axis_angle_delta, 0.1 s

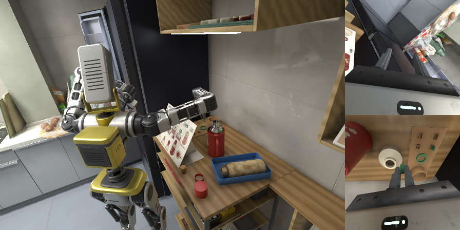R 506 -431 1009, 16 -13 -98, 65 76 0, 12. L 358 69 1169, 50 50 -70, 8 78 62, 58. Base. Camera -630 -510 1630, 86 23 -46, 20 -97 -12

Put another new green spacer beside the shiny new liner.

right position: -3.0 -1.7 1.9; rotation: 0.00 0.02 -1.00 25.1; gripper: 0.0
left position: 0.0 0.0 0.0
base: 0.0 0.0 0.0
